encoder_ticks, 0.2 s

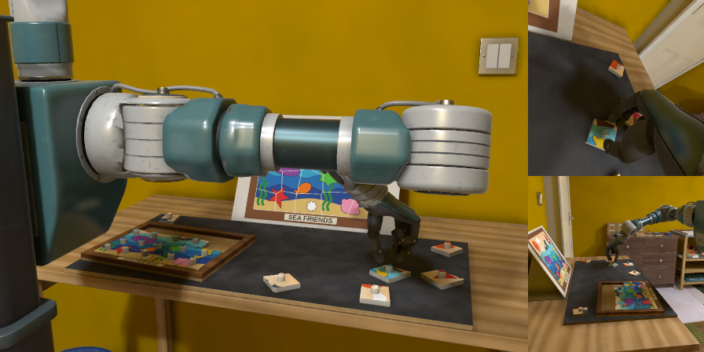R joints 85 91 -100 122 44 -72 87, 434 -425 54, 0 0 -100, 71 -70 0, 26, tips 15 27 125, 23 67 125, 6 67 126, -10 40 66, -21 39 60. Torso joints 608. Base. Camera -539 -505 432, 92 31 -23, 31 -95 -2
3014,3083,911,3436,2544,1228,3039,26,15,27,125,23,67,125,6,67,126,-10,40,66,-21,39,60,608,0,0,2048

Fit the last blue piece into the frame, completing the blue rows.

3002,3077,904,3427,2531,1241,3050,19,15,32,125,23,63,125,6,63,126,-10,40,66,-21,39,60,608,0,0,2048
